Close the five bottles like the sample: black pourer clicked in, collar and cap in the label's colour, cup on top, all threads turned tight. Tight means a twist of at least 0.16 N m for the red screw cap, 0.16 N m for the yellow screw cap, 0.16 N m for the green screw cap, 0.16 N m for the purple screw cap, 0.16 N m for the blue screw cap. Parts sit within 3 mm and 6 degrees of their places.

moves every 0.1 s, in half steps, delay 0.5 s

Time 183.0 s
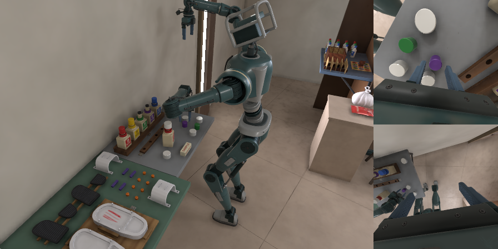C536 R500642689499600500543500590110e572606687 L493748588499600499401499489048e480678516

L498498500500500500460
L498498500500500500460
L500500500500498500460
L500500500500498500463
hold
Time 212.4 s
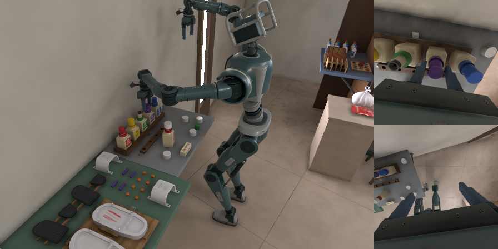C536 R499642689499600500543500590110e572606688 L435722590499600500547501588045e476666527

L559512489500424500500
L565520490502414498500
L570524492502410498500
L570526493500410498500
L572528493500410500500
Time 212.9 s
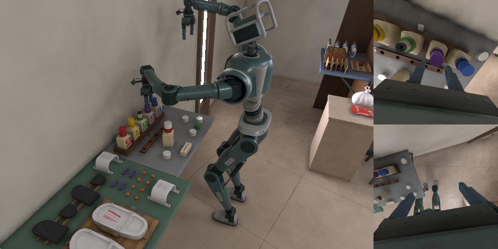C536 R500642689499600500543500590110e572606688 L442716589499600500516500599048e477664522

L578530494500408500500
L588534493500408498500
L598538491500410498500
L606542490500418500500
L612544491500430500500e507524493
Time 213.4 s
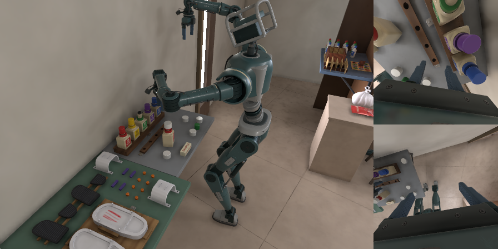C536 R499643689499600500543500590110e572606688 L461722586499600500438500579048e479668514

L616546491500446498500e506530501
L612544491500462498500
L594536494500474500500
L576530495500484500500
L552520496500490498500
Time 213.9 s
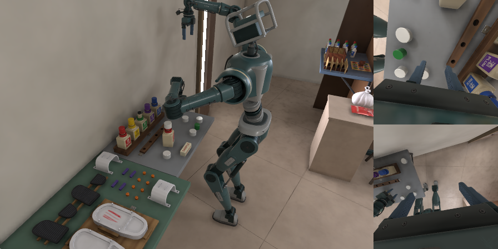C536 R499642689499600500543500590110e572606688 L488733584499600499401499513048e482675509

L530512497
L514508498
L504506499500500500500
L500504500
hold
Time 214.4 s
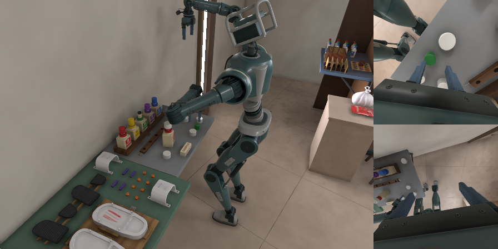C536 R500642689499600500543500590110e572606688 L512743582499600499401499489048e483685513

hold
L500504500
L500520500
L502536500
L502542500
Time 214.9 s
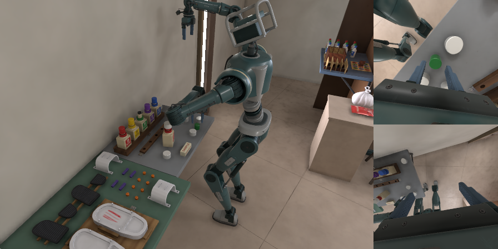C536 R499642689499600500543500590110e572606688 L513744582499600499401499489048e484686513

L500538500
L500524500
L500508500
hold
L500498500500500500460
L500498500500500500460
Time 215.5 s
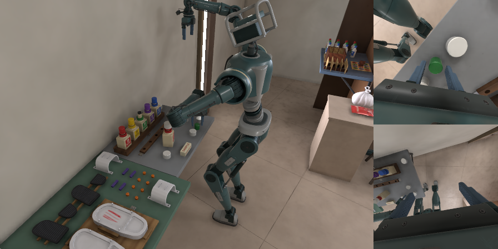C536 R499642689499600500543500590110e572606688 L513752581499600499401499489048e485690513

L500500500500500500460
L500500500500500500461
hold
hold
hold
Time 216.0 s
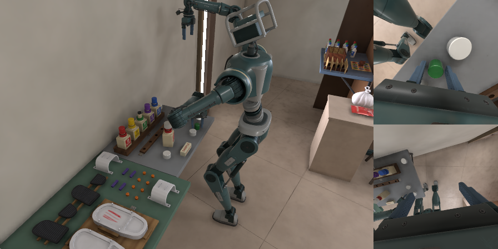C536 R499642689499600500543500590110e572606688 L513754582499600499401499489039e486690513

hold
L500488500500496500500
L496474501500490500500
L484462498500468500500
L467456495500442500500
L448454494500422500500e498474476
L438458491500410500500
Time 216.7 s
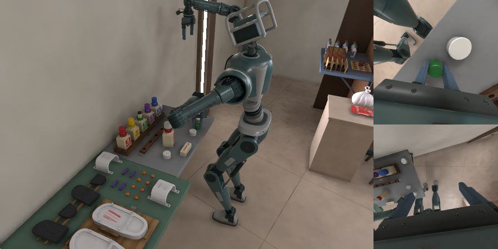C536 R499643689499600500543500590110e572606688 L513752582499600499401499487033e485690513

L436462491500404502500
L436464491500404502500
L438464491500404500500
L438464491500404500500
L436464491500402500500e499480490
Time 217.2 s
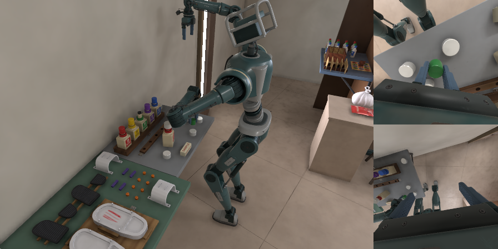C536 R499643689499600500543500590110e572606688 L501740580500600500430500429033e485685508

L436464491500402500500
L434462492500402500500
L432462492500402500500
L430462490500404500500
L424460489500404500500
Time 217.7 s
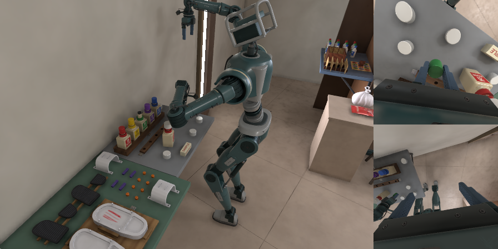C536 R499642689499600500543500590110e572606688 L484730578500600500514500401033e486681503

L413456489500402500500
L401452487500404500500
L388454485500414502500
L378462484500426502500
L388476485500448500500
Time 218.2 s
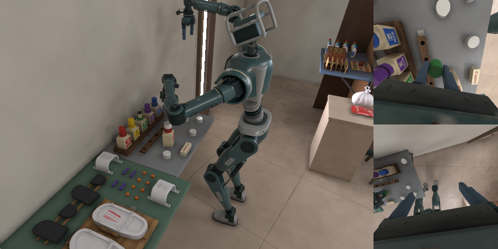C536 R500642689499600500543500590110e572606688 L464719575500600500588500452033e485677503

L403486486500466502500
L434494492498482502500
L461500494498492502500
L479506497
L494510499
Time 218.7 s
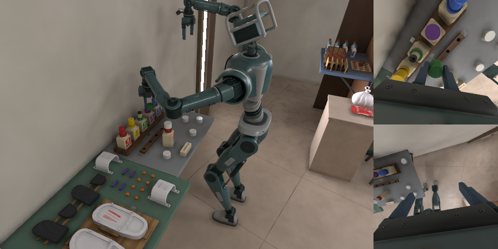C536 R499642689499600500543500590110e572606688 L437709571501600501599499515033e480672512

L500508500
L500506500
L500504500500500500500
hold
L500502500
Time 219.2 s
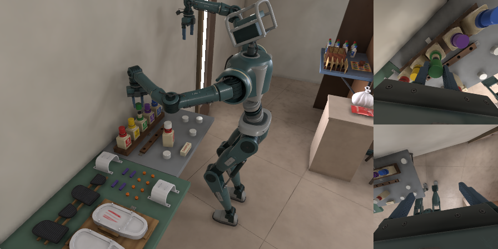C536 R499642689499600500543500590110e572606688 L427709570500600501597500524033e478670517

hold
hold
hold
L500502500
L502506502
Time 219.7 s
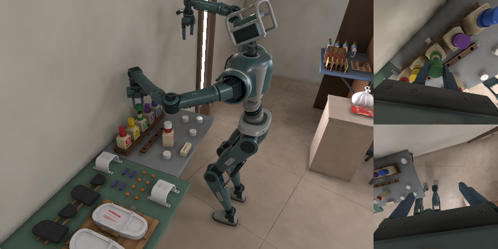C536 R499642689499600500543500590110e572606688 L427710570499600501597500524033e478671517

L502510502
L500512500
L500512500
L500512500
L500512500
L500510500
L500510500
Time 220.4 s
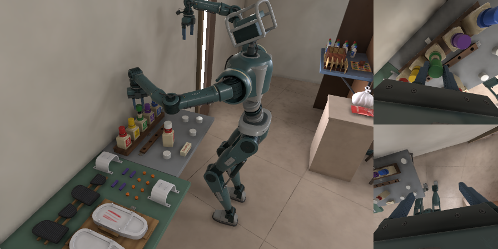C536 R499643689499600500543500590110e572606688 L427712570499600501597501524033e479672517

L500512500
L500512500
L500512500
L500512500
L502512500
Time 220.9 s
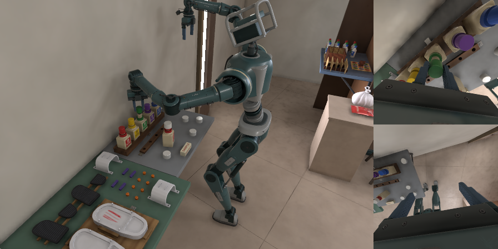C536 R499642689499600500543500590110e572606688 L427715570499600501597500524033e479673517

L500510500
L500510500
L500510500
L500512500
hold
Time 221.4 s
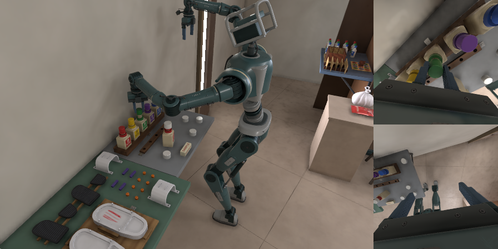C536 R499642689499600500543500590110e572606688 L427718570499600501597500524033e479674517

L500500500
hold
hold
hold
hold
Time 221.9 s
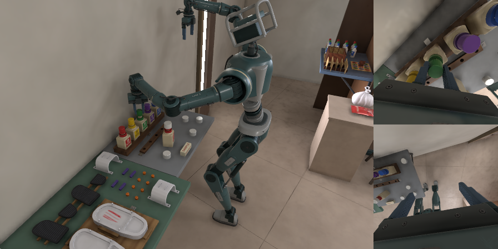C536 R500642689499600500543500590110e572606688 L427720570499600500597501524033e479675517

hold
L502502500500546500500
L502504500500594500500
L502504500500610500500
L502506500500610500500
L502506500500612500500
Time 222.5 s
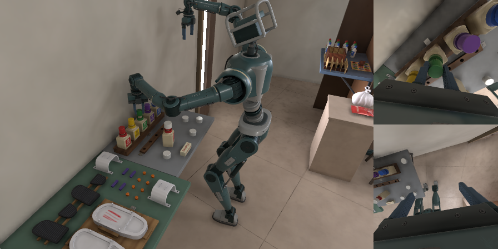C536 R499642689499600500543500590110e572606688 L427720570499600500597500524033e479675517

L502506498500614500500
L502506498500610500500
L502506498500612500500
L502506498500610500500
L502506498500612500500
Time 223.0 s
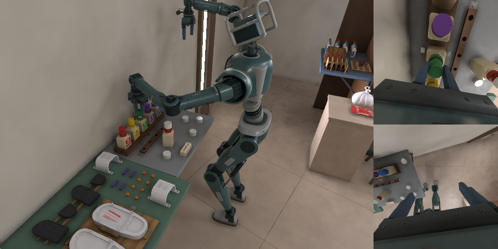C536 R500642689499600500543500590110e572606688 L427720570500600501574500433033e479673516

L502506498500610500500
L500506498500612500500
L500506498500612500500
L500506498500612500500
L500506498500614500500
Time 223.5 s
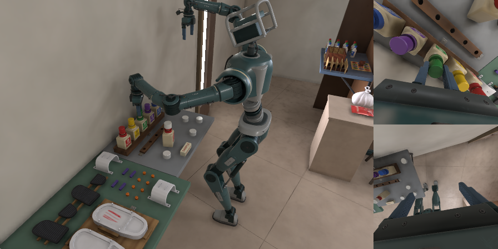C536 R500642689499600500543500590110e572606688 L427720570500600500469500405033e479672516

L498506498500614500500
L498506498500610500500
L498506498500610500500
L500506500500612500500
L500506500500612500500
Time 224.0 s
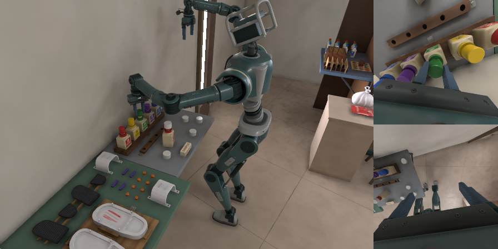C536 R500642689499600500543500590110e572606688 L427720569500600500402500480033e479670515

L500506500500612500500
L500506500500612500500
L500506500500610500500
L500506502500610500500
L500506502500612500500
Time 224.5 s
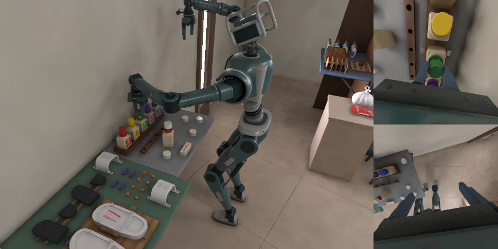C536 R500642689499600500543500590110e572606688 L427720570499600500434500575033e479669516

L500506502500606500500
L500506500500564500500
L500506500500524500500
hold
hold
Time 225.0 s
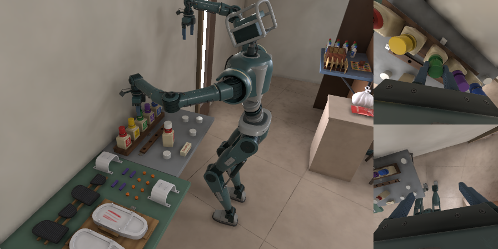C536 R500642689499600500543500590110e572606688 L426720570499600500522500598033e479668515

L500500500500500500500
hold
hold
hold
L500502500500498500511
L500504500500490500500
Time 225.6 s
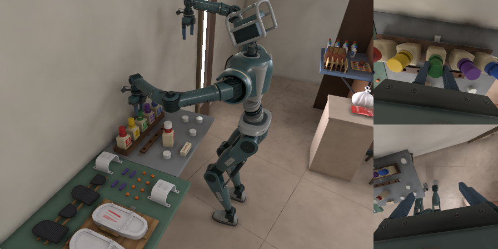C536 R500642689499600500543500590110e572606688 L427720570499600500549500587033e478668516

L500504500500450500500
L500502498500408500500
L500500498500392500500
L500500498500388500500
L502500498500386500500
L502502498500386500500
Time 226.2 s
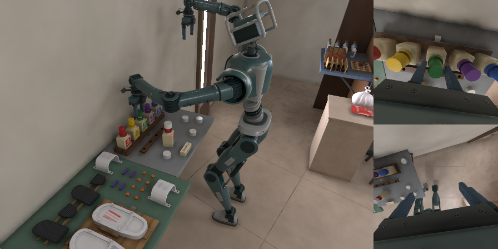C536 R499642689499600500543500590110e572606688 L427721570499600500534500594044e479668516

L500500498500384502500
L500500500500388502500
L502500500502388500500
L502500500502386500500
L502500500500386500500
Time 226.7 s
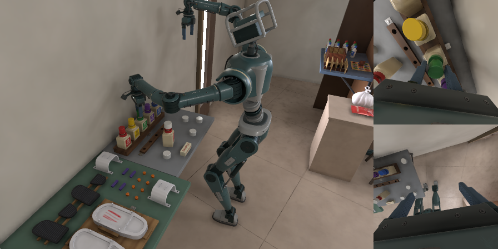C536 R499642689499600500543500590110e572606688 L427721569500600499435500576044e479669516

L502502500500386498500
L502500502500388500500
L500500502500386500500
L502500502500388500500
L502502502500386500500
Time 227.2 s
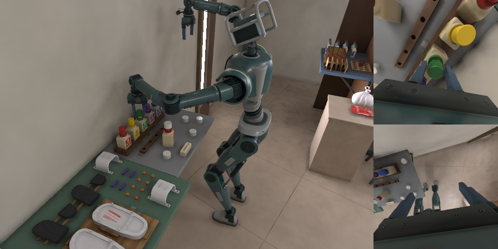C536 R499642689499600500543500590110e572606688 L427721569500600500402500480044e479671515

L500500500500386500500
L500500502500386500500
L498500502500386500500
L498500502500386498500
L498500500502388498500
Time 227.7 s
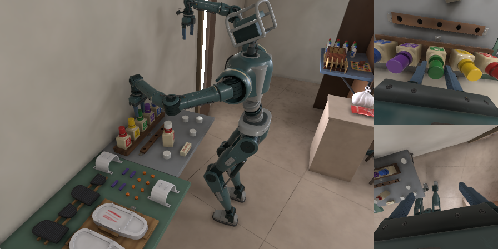C536 R499642689499600500543500590110e572606688 L428721570500600500480500402044e479673516

L498500502500386500500
L500500500500386500500
L500500502500386500500
L498502498500386500500
L498500500500396500460
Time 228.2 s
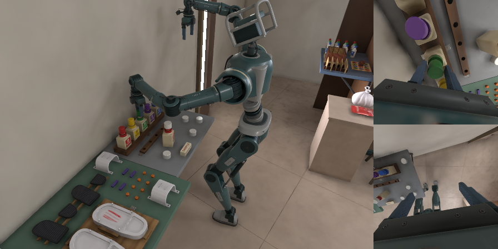C536 R499643689499600500543500590110e572606688 L427721570501600501577500436044e479675516

L500500500500432500460
L500500500500478500460
hold
L500500500500508500500
L500500500500548500500
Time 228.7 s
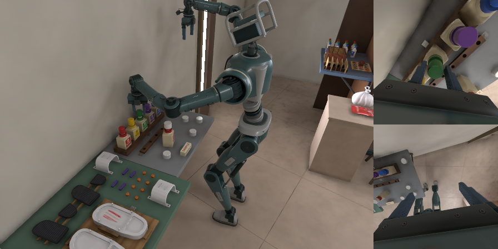C536 R499642689499600500543500590110e572606688 L427721570499600501595500530036e480677517

L502500500500590500500
L502502500500610500500
L502502500500612500500
L502502500500616500500
L502502500500612500500
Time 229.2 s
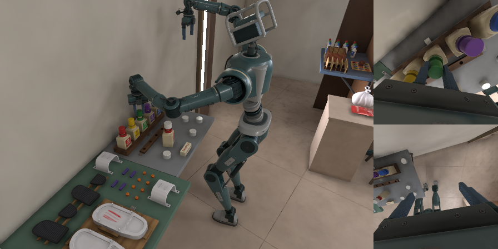C536 R499642689499600500543500590110e572606688 L427721570500600501600500509033e480677517

L502502500500614500500
L502502498500614500500
L502502498500614500500
L500502498500614500500
L500502498500612500500
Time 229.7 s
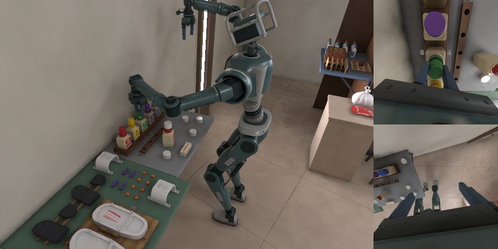C536 R499642689499600500543500590110e572606688 L427721570501600501565500424033e479675516

L500502498500612500500
L500502498500614500500
L500502498500614500500
L500502498500614500500
L500502498500614500500
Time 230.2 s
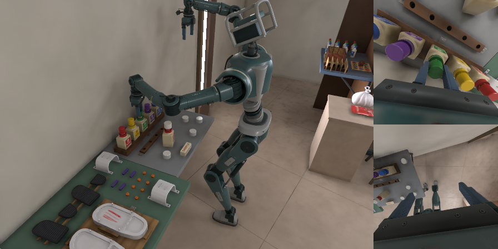C536 R500643689499600500543500590110e572606688 L427721570501600500455500411033e479673516

L500502498500614500500
L498502498500614500500
L498502498500614500500
L498502500500614500500
L498502500500616500500
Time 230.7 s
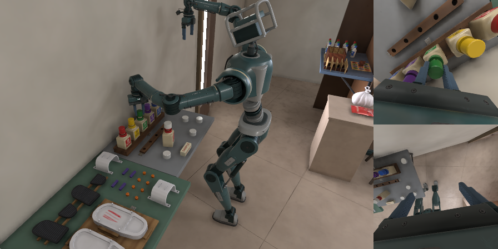C536 R500643689499600500543500590110e572606688 L427721569500600499401500487033e479671516

L498502500500614500500
L500502500500612500500
L500502500500612500500
L500502502500616500500
L500502502500606500500
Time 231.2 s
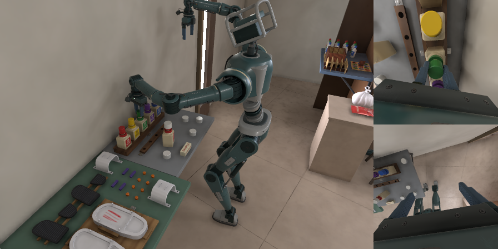C536 R500643689499600500543500590110e572606688 L427722569499600500442500581033e479670515

L500502500500568500500
hold
L500502500500504500500
hold
L500502500500500500511
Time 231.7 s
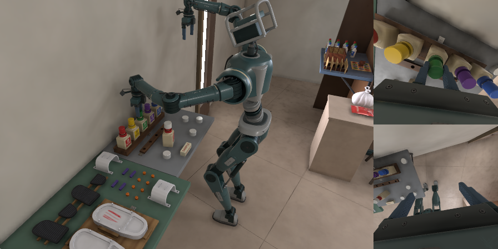C536 R500642689499600500543500590110e572606688 L427722570499600501541500591033e479669515

hold
L500500500500490500500
L500498500500452500500
L500498500500410500500
L500500498500392500500
L500500498500388500500
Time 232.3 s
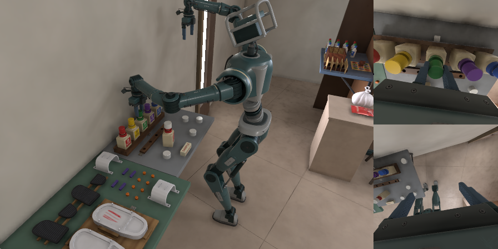C536 R499643689499600500543500590110e572606688 L427722570499600500550500587043e479669515

L500500498500386500500
L500500500500384500500
L502500500500386500500
L502500498500388500500
L502500498500386500500
